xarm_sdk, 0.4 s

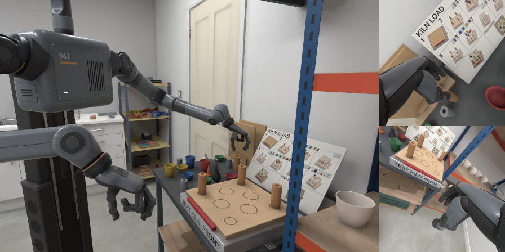R 444 -169 175, 0 0 -100, 83 57 0, 50, tips 17 13 124, 27 80 125, 6 80 125, -13 40 67. L 550 574 140, 1 -1 -100, -87 -50 -1, 42, tips 16 -17 124, 26 -76 125, 6 -76 125, -13 -40 67. Base. Camera 782 -541 498, -42 88 -21, 90 43 0
right.set_servo_cartesian([444.3, -169.2, 175.2, -179.8, 0.0, 124.4])
right.set_gripper_position(442)
right.move_thumb(17.1, 13.3, 123.9)
right.move_index(26.5, 79.5, 124.9)
right.move_middle(5.6, 80.1, 124.7)
right.move_ring(-13.1, 40.1, 67.1)
left.set_servo_cartesian([549.9, 574.2, 140.2, -179.7, -0.6, -60.1])
left.set_gripper_position(376)
left.move_thumb(16.4, -17.2, 123.8)
left.move_index(26.2, -76.2, 124.9)
left.move_middle(5.6, -76.0, 125.1)
left.move_ring(-13.1, -40.1, 66.7)
base.move(0.0, 0.0, 0.0)

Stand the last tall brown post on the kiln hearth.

right.set_servo_cartesian([444.7, -169.5, 175.0, -179.7, 0.0, 124.4])
right.set_gripper_position(440)
right.move_thumb(17.2, 13.6, 123.9)
right.move_index(26.4, 79.7, 124.9)
right.move_middle(5.6, 80.0, 124.7)
right.move_ring(-13.0, 40.1, 66.5)
left.set_servo_cartesian([537.1, 596.5, 108.4, -179.7, -0.5, -60.0])
left.set_gripper_position(379)
left.move_thumb(16.5, -16.9, 123.8)
left.move_index(26.0, -76.0, 124.9)
left.move_middle(5.6, -76.1, 125.1)
left.move_ring(-13.3, -40.1, 66.1)
